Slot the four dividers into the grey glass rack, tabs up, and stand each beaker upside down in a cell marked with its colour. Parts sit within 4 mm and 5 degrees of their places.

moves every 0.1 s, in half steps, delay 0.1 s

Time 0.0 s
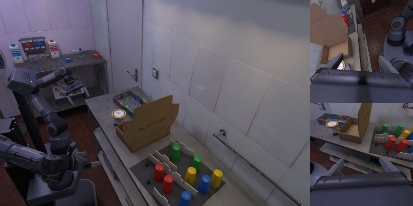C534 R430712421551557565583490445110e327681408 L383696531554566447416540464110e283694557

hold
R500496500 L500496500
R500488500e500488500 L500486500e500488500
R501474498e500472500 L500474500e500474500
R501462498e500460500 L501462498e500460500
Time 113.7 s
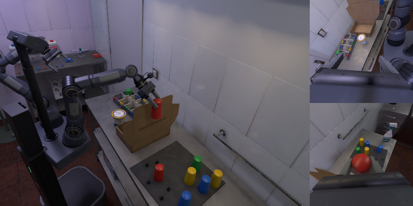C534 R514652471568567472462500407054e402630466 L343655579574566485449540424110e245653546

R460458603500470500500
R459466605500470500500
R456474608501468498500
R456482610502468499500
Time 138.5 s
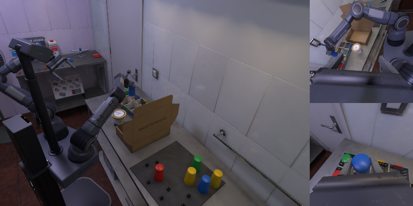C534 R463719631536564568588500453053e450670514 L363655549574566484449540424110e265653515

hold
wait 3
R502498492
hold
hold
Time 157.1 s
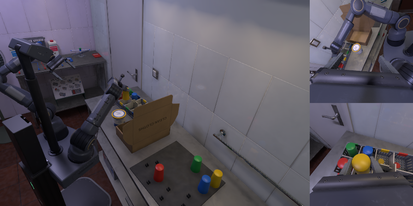C534 R450727624536567565588500452053e445664512 L363655549574565484449540424110e265653515

R499584498
R499566498
R501544496
R501526496
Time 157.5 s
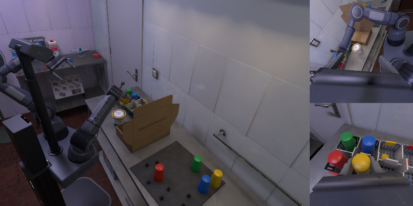C534 R450745624536567565588500452053e444670517 L363655549574566484449540424110e265653515

R501512496
hold
hold
R501500496499500502511
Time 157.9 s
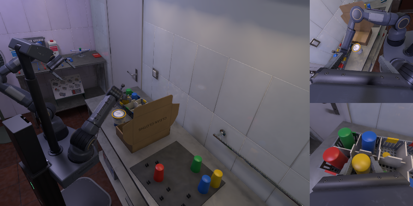C534 R450748624536566565588500452053e444671518 L363655549574565484449540424110e265653515

hold
hold
hold
hold
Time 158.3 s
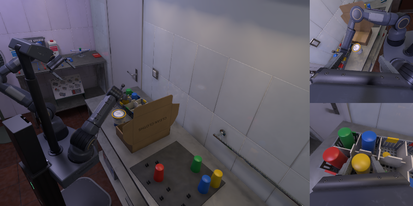C534 R450749624536567565588500452064e444671518 L363655549574565484449540424110e265653515

hold
R501494498
R501484498
R501468498
R502440494
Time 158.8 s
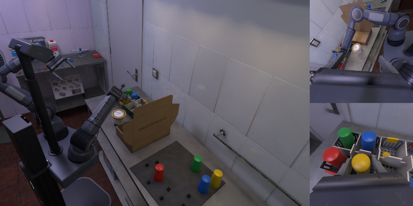C534 R450748624536567565588501452064e444671518 L363655549574565484449540424110e265653515

R503416488500502500500
R513398476500508500500
R520396464501512498500
R530394450501518498500
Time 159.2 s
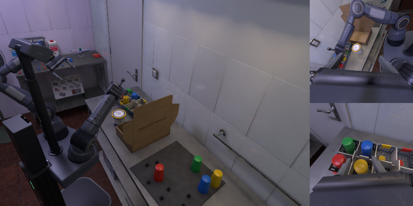C534 R451732622537567564586500450064e445664512 L363655549574565484449540424110e265653515

R535404439501522498500
R542412429502524499500
R547420419502528499500
R550428414502530499500
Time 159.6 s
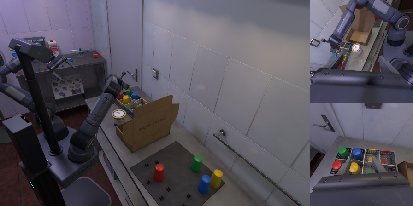C534 R458712610547566559578500438064e445652501 L363655549574565484449540424110e265653515

R551434412500530500500
R556438407501532498500
R555444405501532498500
R556446401501532498500
